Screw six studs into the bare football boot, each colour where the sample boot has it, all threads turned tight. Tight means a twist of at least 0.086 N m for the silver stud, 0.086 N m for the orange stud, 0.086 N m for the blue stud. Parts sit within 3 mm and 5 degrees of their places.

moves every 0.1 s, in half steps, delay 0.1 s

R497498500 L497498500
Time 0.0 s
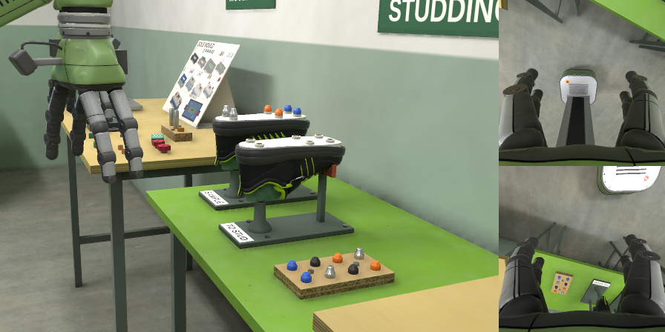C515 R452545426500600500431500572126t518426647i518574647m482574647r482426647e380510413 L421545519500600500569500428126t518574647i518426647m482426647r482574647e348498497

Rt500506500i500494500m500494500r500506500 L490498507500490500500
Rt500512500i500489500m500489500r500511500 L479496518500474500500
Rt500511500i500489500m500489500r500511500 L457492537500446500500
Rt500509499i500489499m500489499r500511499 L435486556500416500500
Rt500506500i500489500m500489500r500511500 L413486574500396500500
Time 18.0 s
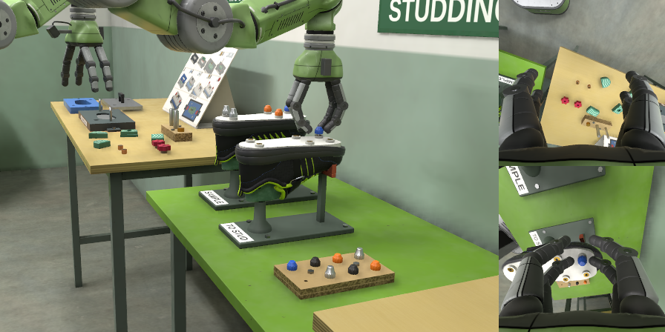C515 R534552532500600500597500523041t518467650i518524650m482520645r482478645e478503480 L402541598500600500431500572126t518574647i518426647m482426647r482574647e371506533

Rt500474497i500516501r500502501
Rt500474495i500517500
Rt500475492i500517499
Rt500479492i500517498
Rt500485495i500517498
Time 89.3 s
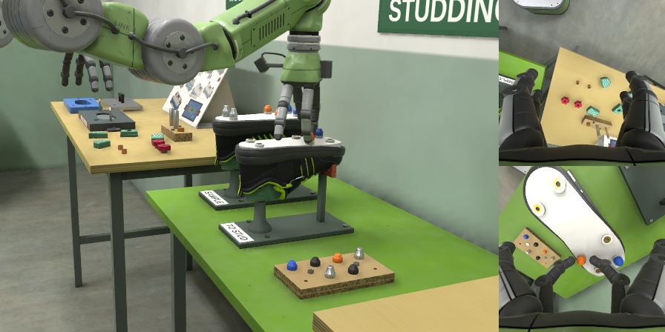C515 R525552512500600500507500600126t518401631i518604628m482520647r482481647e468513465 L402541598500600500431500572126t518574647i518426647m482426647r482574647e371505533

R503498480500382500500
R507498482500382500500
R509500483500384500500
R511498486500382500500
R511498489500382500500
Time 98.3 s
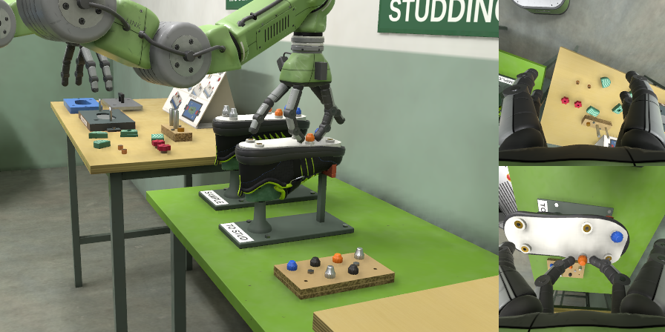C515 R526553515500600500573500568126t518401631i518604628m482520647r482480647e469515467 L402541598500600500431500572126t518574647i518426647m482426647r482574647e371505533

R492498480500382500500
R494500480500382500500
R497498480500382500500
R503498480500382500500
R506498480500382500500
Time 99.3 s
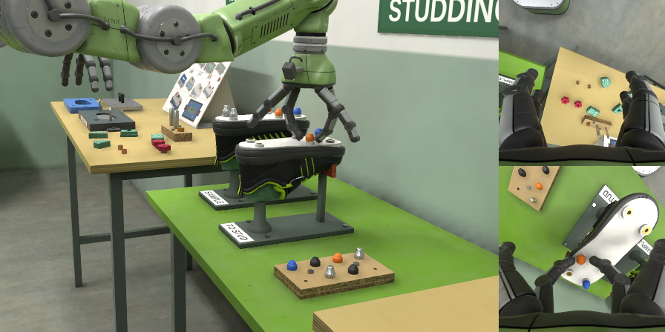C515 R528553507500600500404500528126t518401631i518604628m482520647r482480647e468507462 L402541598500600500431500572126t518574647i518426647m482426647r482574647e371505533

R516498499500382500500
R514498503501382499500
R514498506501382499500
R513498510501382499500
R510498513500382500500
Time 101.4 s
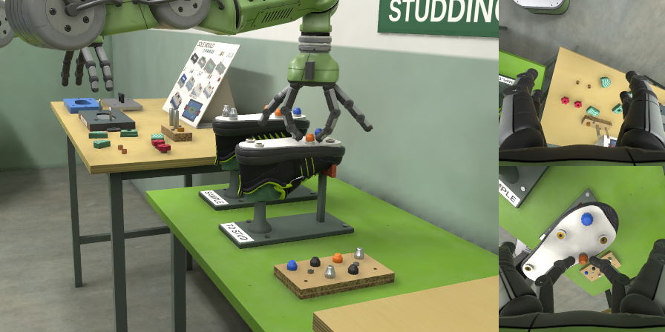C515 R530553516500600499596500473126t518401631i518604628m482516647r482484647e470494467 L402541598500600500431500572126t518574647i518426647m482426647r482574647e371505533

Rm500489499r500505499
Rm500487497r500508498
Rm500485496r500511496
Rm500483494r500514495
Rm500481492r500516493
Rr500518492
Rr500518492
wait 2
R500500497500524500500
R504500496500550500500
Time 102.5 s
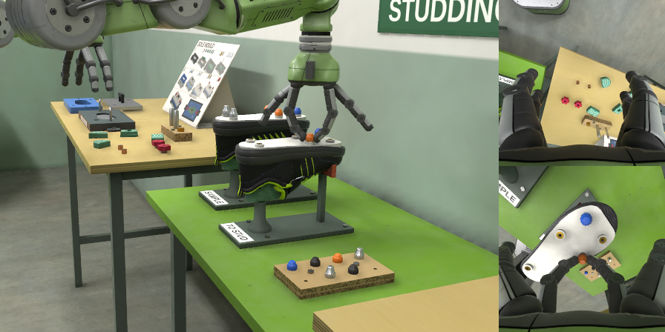C515 R531552515500600499596500472126t518401631i518604628m482514649r482488648e470494467 L402541598500600500431500572126t518574647i518426647m482426647r482574647e371505533

R509500492503582500500
R509500489501604499500
R507500484500618500500
R506500483500618500500
R502500482500620500500
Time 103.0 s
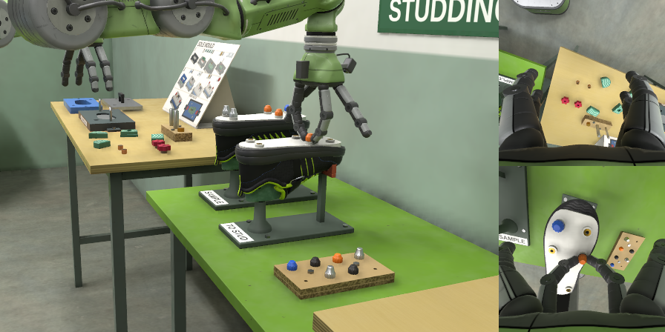C515 R533552513500600500545500411126t518401631i518604628m482514649r482488648e472498466 L402541598500600500431500572126t518574647i518426647m482426647r482574647e371505533

R497500480500620500500
R494502480500618500500
R490500482500618500500
R486500483500620500500m500493497r500505498
R485502484500620500500m500490495r500508497
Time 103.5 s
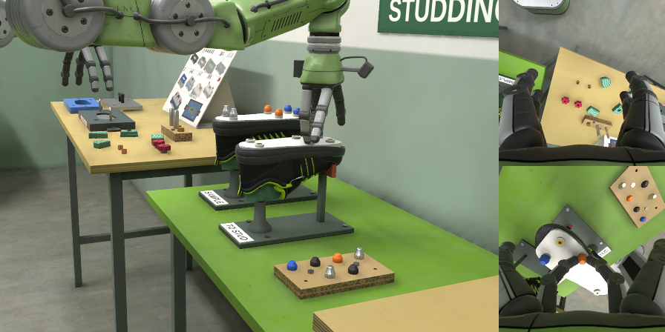C515 R533552509500600500445500416126t518401631i518604628m482513648r482487648e471504464 L402541598500600500431500572126t518574647i518426647m482426647r482574647e371505533

R483500489500618500500m500489494r500511495
R480500491500618500500m500486494r500515494
R479500496500618500500m500483492r500518492
R479500498500618503500m500482492
R480500503500618503500
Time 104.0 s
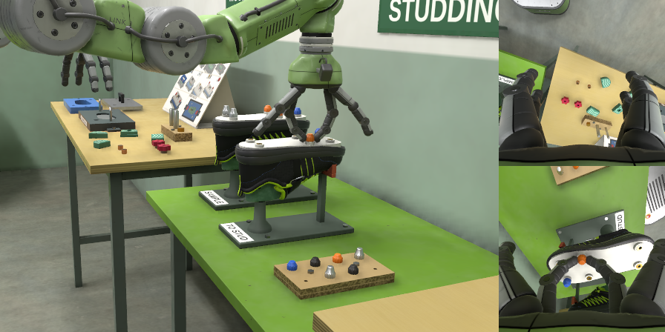C515 R529553507501600500400501506126t518401631i518604628m482513647r482486647e469511462 L402541598500600500431500572126t518574647i518426647m482426647r482574647e371505533

R482500507500618500500
R483498508500618500500m500496500r500505499e497510508
R486498511500618500500m500493499r500508498e499500510
R489500514500618503500m500490498r500512497e500498508
R491500514501618501500m500486496r500515496e503498511
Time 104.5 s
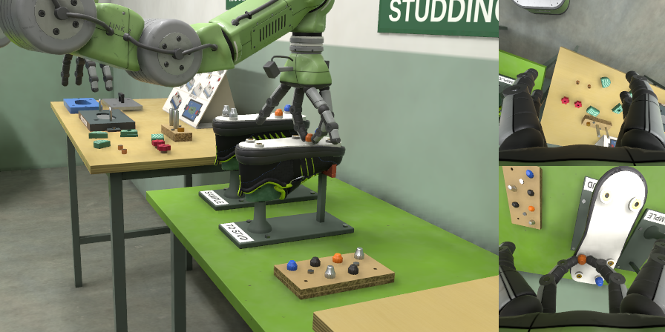C515 R525553509500600500456500590126t518401631i518604628m482514648r482486648e467514464 L402541598500600500431500572126t518574647i518426647m482426647r482574647e371505533

R496500516500618500500m500484494r500516495e503498511
R499502516500618500500m500482492r500518493
R503502514500618500500
R506502514501618501500
R508500511501618501500
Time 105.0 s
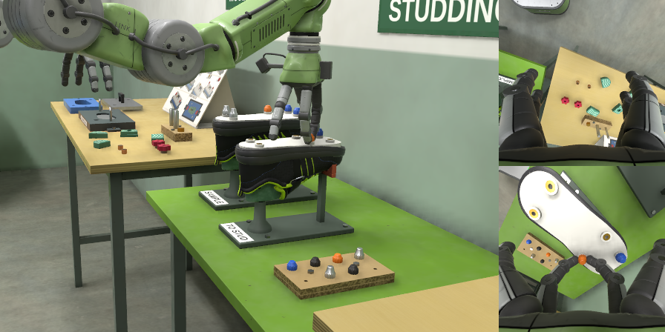C515 R526553514501600500556500583126t518401631i518604628m482514648r482487648e469515467 L402541598500600500431500572126t518574647i518426647m482426647r482574647e371505533

R511500509501618501500
R513502504500618500500m500494498r500504498
R514500503500614500500m500491496r500506496
R511500500500596500500m500487494r500507496
R509500497501570499500m500483493r500509495
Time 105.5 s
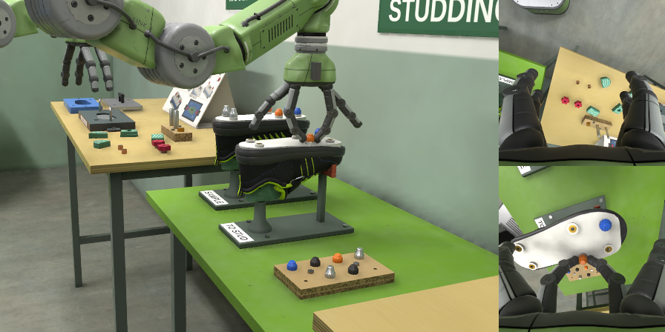C515 R529553516500600499600500496126t518401631i518604628m482515648r482487647e473515470 L402541598500600500431500572126t518574647i518426647m482426647r482574647e371505533

R503500497501538499500m500481492r500512494
Rr500515494
hold
R496498499500500500500
hold
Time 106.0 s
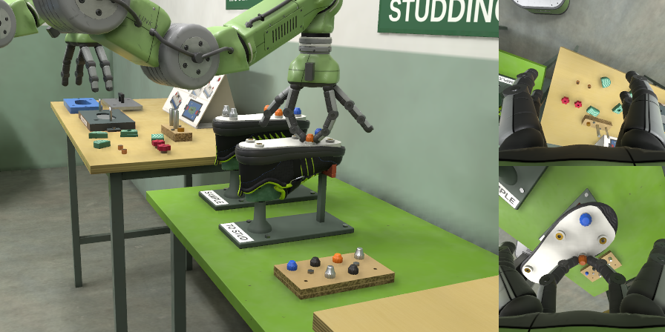C515 R531553516500600499596499471126t518401631i518604628m482514647r482488647e473515470 L402541598500600500431500572126t518574647i518426647m482426647r482574647e371505533

hold
Rm500506500r500492500
Rm500511500r500490499
Rm500510499r500491498
Rm500508500r500493500
Rm500500499r500499501
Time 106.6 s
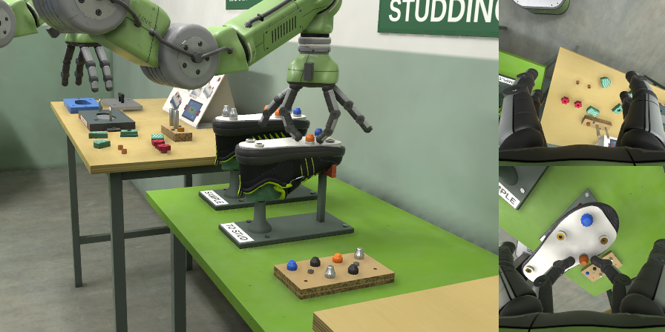C515 R530553516500600500596500472126t518401631i518604628m482524647r482479645e473515470 L402541598500600500431500572126t518574647i518426647m482426647r482574647e371505533

Rm500496500r500501501
hold
R499498496r500502500
hold
Rm500499500
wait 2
R496498499500476500500
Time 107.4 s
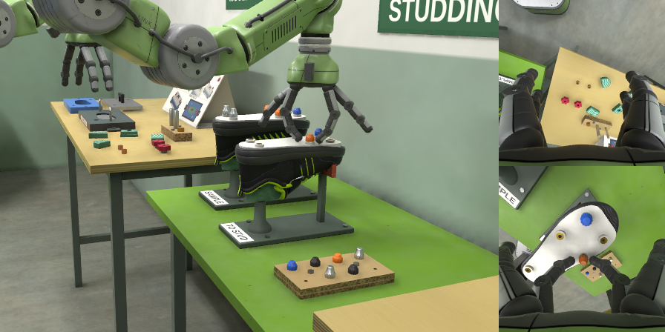C515 R530553516500600500596500472126t518401631i518604628m482520647r482480646e473515470 L402541598500600500431500572126t518574647i518426647m482426647r482574647e371505533

R490496499500448500500
R484496499501416501500
R482498496501392501500
R480498491500380500500
R482498487500378500500
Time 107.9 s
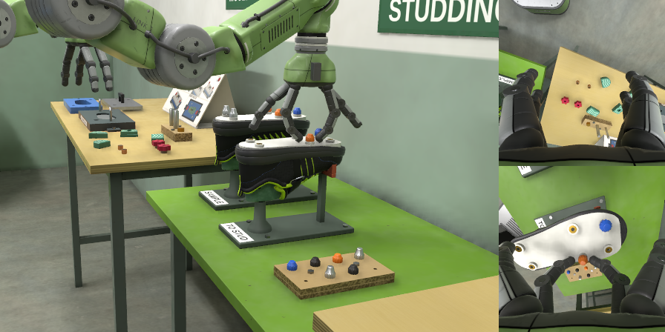C515 R528553515500600500594500535126t518401631i518604628m482520647r482480646e471516468 L402541598500600500431500572126t518574647i518426647m482426647r482574647e371505533

R485498484500378500500
R489498483500378500500
R493498482500378500500
R494498480500378500500
R499500479500378500500
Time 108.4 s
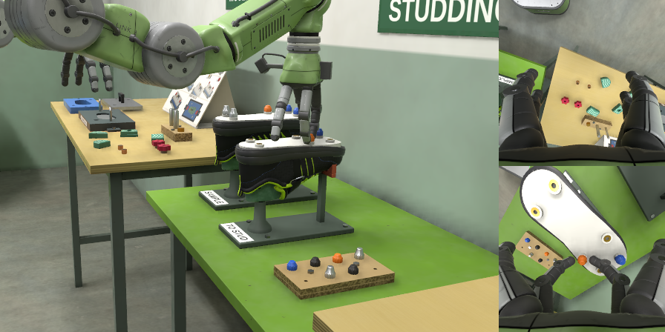C515 R525553512500600500513500599126t518401631i518604628m482520647r482480646e467514465 L402541598500600500431500572126t518574647i518426647m482426647r482574647e371505533

R503500480500376500500
R507498482500378500500
R510498484500378500500
R514498486500378500500
R516498490499378499500e507468499 Le501502501
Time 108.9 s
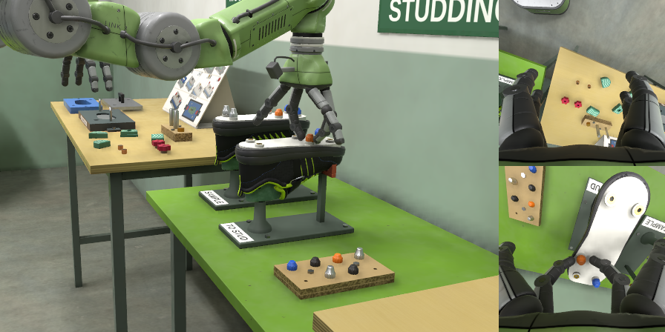C515 R527553508500600500418499557126t518401631i518604628m482520647r482480646e468510462 L402541598500600500431500572126t518574647i518426647m482426647r482574647e371505533

R517498494499378499500
R517498497501378499500
R517500500500378500500
R516496504501382499500
R511498506501402499500
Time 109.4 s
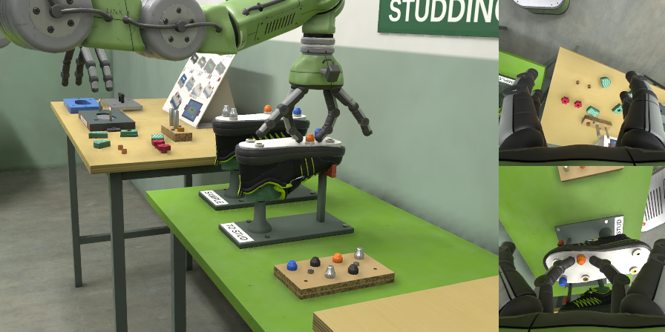C515 R531553507499600499411499454126t518401631i518604628m482520647r482480646e470502463 L402541598500600500431500572126t518574647i518426647m482426647r482574647e371505533

R506500506501428499500
R503498503500460500500
hold
hold
hold
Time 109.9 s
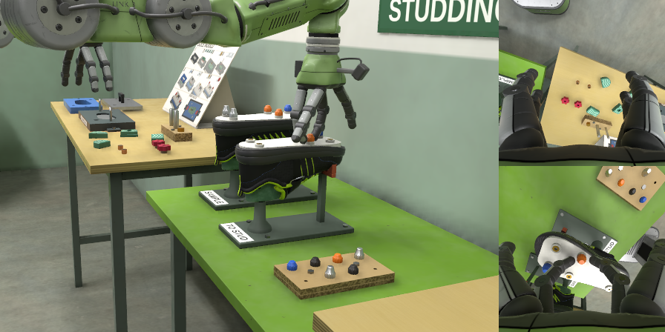C515 R533553508499600500440499420126t518401631i518604628m482520647r482480646e471500463 L402541598500600500431500572126t518574647i518426647m482426647r482574647e371505533

Rm500490500r500510500
hold
hold
Rm500494499r500509499
Rm500491498r500513498
Rm500488496
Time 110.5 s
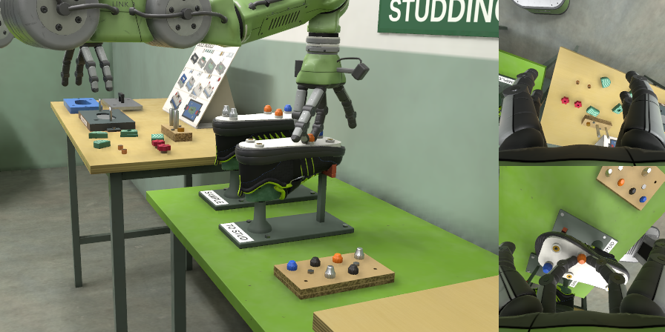C515 R533553508500600500439500420126t518401631i518604628m482513648r482486649e471500463 L402541598500600500431500572126t518574647i518426647m482426647r482574647e371505533

Rm500485494r500516495
Rm500482492r500519492
hold
Rm500482492
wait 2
R494500494500522500500
R492500491500548500500
R487500490500578500500
R484500490499598499500
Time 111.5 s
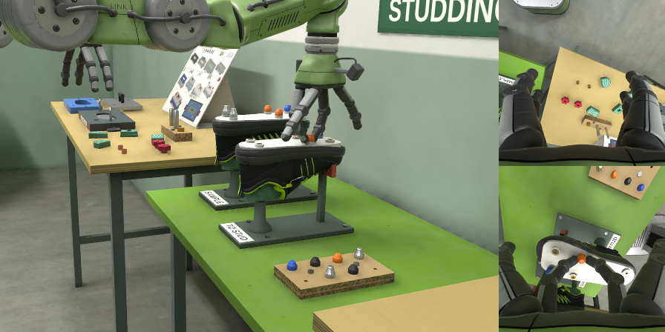C515 R532553508500600500418500443126t518401631i518604628m482513648r482486649e470502462 L402541598500600500431500572126t518574647i518426647m482426647r482574647e371505533

R480500491500610500500
R480500494499612501500
R480500497499612501500
R482500501499612501500
R482500504500614500500
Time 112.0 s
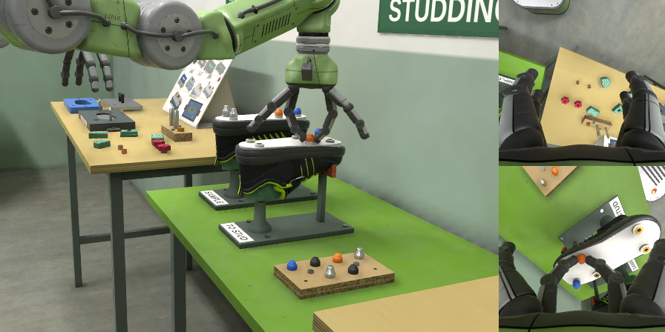C515 R528553507500600500407500537126t518401631i518604628m482512648r482486649e467509462 L402541598500600500431500572126t518574647i518426647m482426647r482574647e371505533

R482500507501614501500
R484500510501612501500
R487500513500612503500
R491500514499614501500
R493500516500614500500
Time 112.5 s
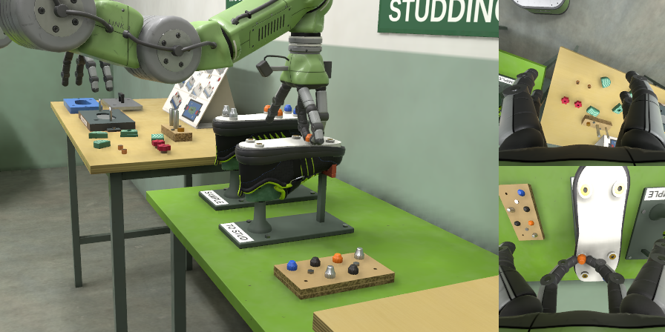C515 R525553510500600500481500598126t518401631i518604628m482513648r482486648e467513464 L402541598500600500431500572126t518574647i518426647m482426647r482574647e371505533

R497500514501612501500
R500500514501612501500
R506500514501614501500m500495498r500505497
R511500511500614500500m500492497r500508496
R514500509500614500500m500489496r500509495
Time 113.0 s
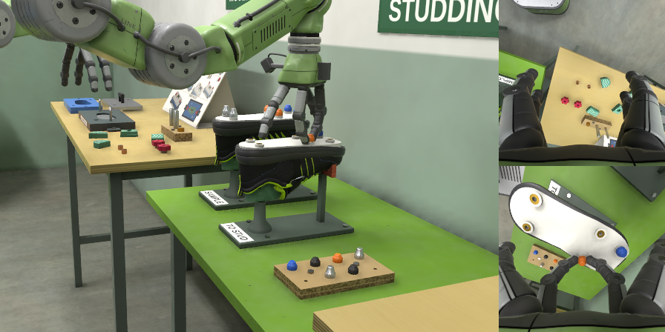C515 R526553515500600500572500569126t518401631i518604628m482514648r482487648e470515468 L402541598500600500431500572126t518574647i518426647m482426647r482574647e371505533

R517498503500610500500m500485494r500512494
R517498497500592500500m500483493r500514494
R514498492500568500500m500482493r500514494
R507498487501538499500
hold
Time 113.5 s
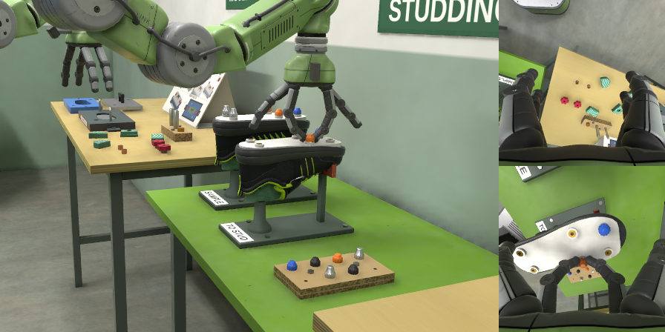C515 R529553517500600501600500507126t518401631i518604628m482512647r482490646e472515469 L402541599500600500431500572126t518574647i518426647m482426647r482574647e371505533

R500498486499504499500
hold
hold
Rm500506500r500490500
Rm500510500r500492498
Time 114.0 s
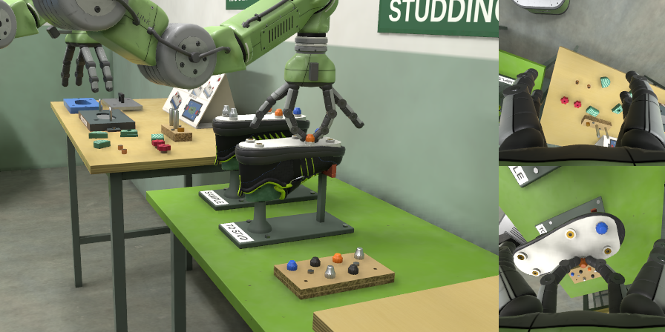C515 R529553517500600500600500505126t518401631i518604628m482513648r482489646e472515469 L402541599500600500431500572126t518574647i518426647m482426647r482574647e371505533

Rm500510499r500492498
Rm500509500r500490499
Rm500501500r500495501
Rm500498500r500499502
Rm500496499
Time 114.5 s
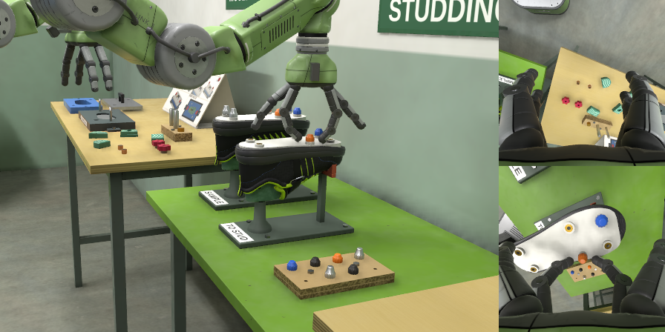C515 R529553515500600500600500505126t518401631i518604628m482522647r482478645e472515469 L402541598500600500431500572126t518574647i518426647m482426647r482574647e371505533

hold
hold
Rm500499500
hold
hold
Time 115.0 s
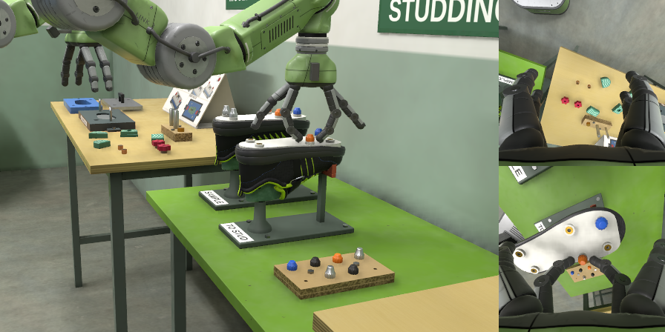C515 R529553516500600500600500505126t518401631i518604628m482520647r482480646e472515469 L402541598500600500431500572126t518574647i518426647m482426647r482574647e371505533

R492500497500462500500
R487498496500426500500
R484498493500408500500
R486496491500414500500
R490498493500444500500
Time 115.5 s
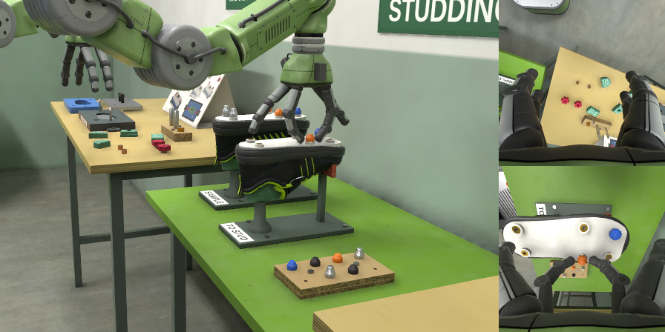C515 R527553515500600500582500558126t518401631i518604628m482520647r482480646e470516468 L402541598500600500431500572126t518574647i518426647m482426647r482574647e371505533

hold
hold
hold
R499498499500500500500m500490500r500510501
R497498497
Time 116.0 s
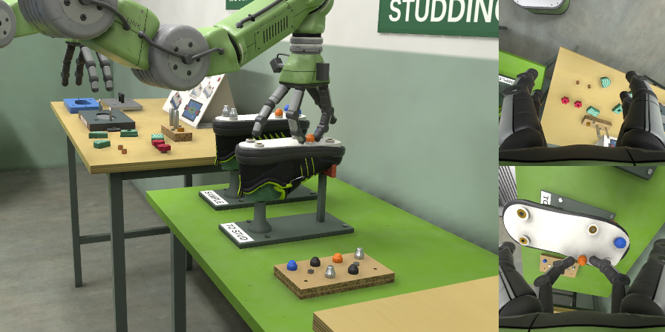C515 R526553515500600500576500565126t518401631i518604628m482518647r482481647e470516468 L402541598500600500431500572126t518574647i518426647m482426647r482574647e371505533

Rr500509500
Rm500492499r500506499
Rm500487497r500510497
Rm500485496r500513496
Rm500483494r500516494
Rm500481492r500518493
Rr500518492
Rr500518492
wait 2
R503500500500538500500
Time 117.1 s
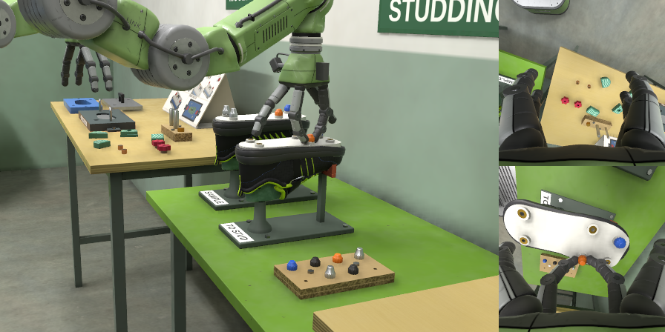C515 R526553515500600500576500565126t518401631i518604628m482514648r482487648e470516468 L402541598500600500431500572126t518574647i518426647m482426647r482574647e371505533

R508500503500578500500
R511500503501598501500
R511500500501594501500
R509500494500562500500
hold
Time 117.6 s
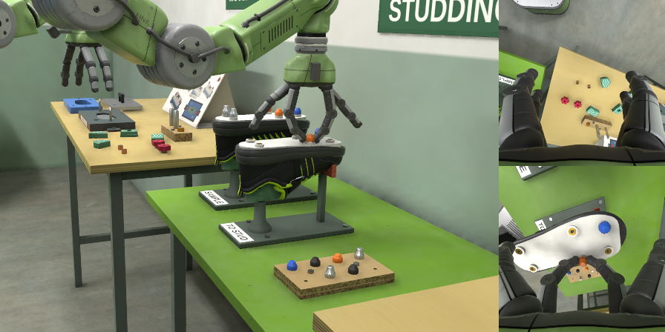C515 R529553517500600500600500504126t518401631i518604628m482514648r482488647e472515469 L402541598500600500431500572126t518574647i518426647m482426647r482574647e371505533

Rm500493497r500503499
Rm500490495r500505498
Rm500497497r500495499
Rm500499498r500491499
Rm500500499r500492498
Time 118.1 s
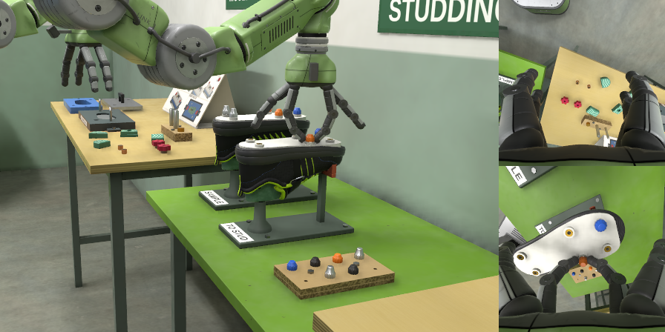C515 R529553516500600500600500502126t518401631i518604628m482515647r482485647e472515469 L402541598500600500431500572126t518574647i518426647m482426647r482574647e371505533

R497496494500502500500m500501500r500492500
Rm500502502r500499501
Rm500503503r500501502
Rr500503501
Rm500501500
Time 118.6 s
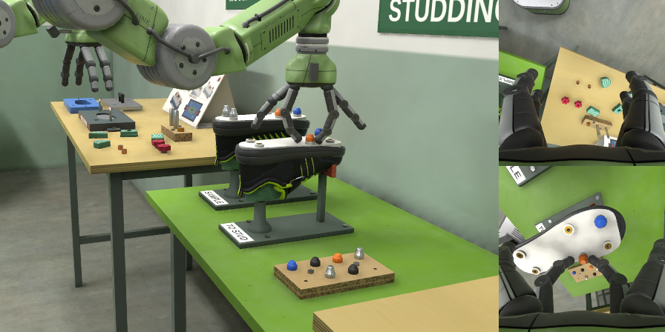C515 R529553515500600500600500501126t518401631i518604628m482518649r482480648e472515469 L402541598500600500431500572126t518574647i518426647m482426647r482574647e371505533

Rm500500498
Rm500500497
hold
Rm500501499r500500499
Rr500499499
R499496499t500516511i500470517m500502500
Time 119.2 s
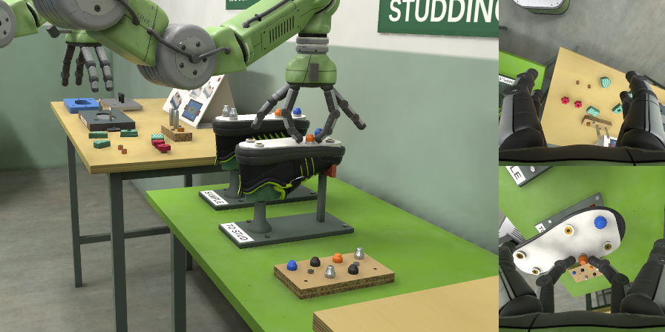C515 R529553516500600500600500501126t518401631i518604628m482518647r482482647e472515469 L402541598500600500431500572126t518574647i518426647m482426647r482574647e371505533

R499486499t500534516i500462518m500501500
R500474494t500536514i500463515
R503462475t500526506i500478505
R507460451500496500500t500517501i500485501
R512472421500488500500t500515500i500488500
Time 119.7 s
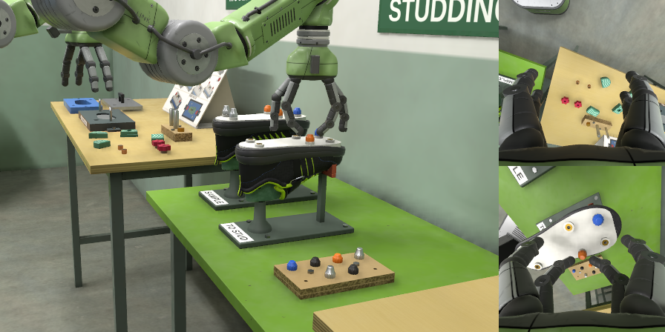C515 R530548513500600500600500502106t518440647i518562647m482519647r482480647e473512467 L402541598500600500431500572126t518574647i518426647m482426647r482574647e371505533

R515490401500478500500t500516500i500488500
R518510393500470500500t500515500i500488500
R518526395499462501500t500512500i500488500
R516546405499460501500t500512500i500488500
R513562417500460500500t500512500i500488500
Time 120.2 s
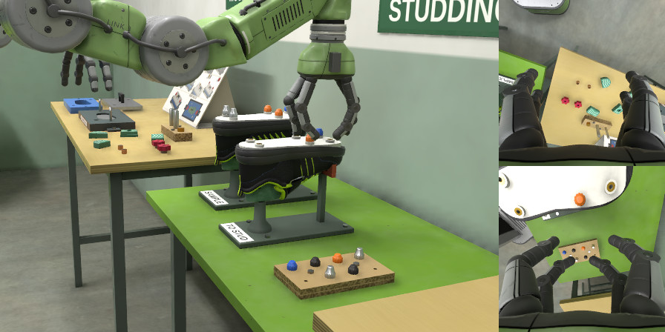C515 R534549488500600500597500526066t518462647i518544647m482519647r482480647e470515453 L402541598500600500431500572126t518574647i518426647m482426647r482574647e371505533

R507580434500460500500t500512500i500488500
R505592448499460499500t500513500i500488500
R500602463499462499500t500506500i500488500
R497604475499462499500t500505500i500488500
R494596486500462500500t500503499i500497499m500496499r500504499
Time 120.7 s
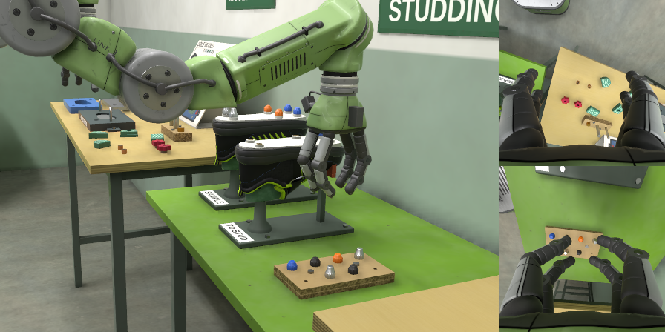C515 R536572474500600500582500558032t518479647i518527647m482519647r482480647e466527446 L402541598500600500431500572126t518574647i518426647m482426647r482574647e371505533

R496580493501466499500t500507498i500494498m500491497r500510497
R496558496501474499500t500501500i500496500m500501500r500499500
R496538496501484499500r500497501
R497518497t500497501
R497506497499498499500
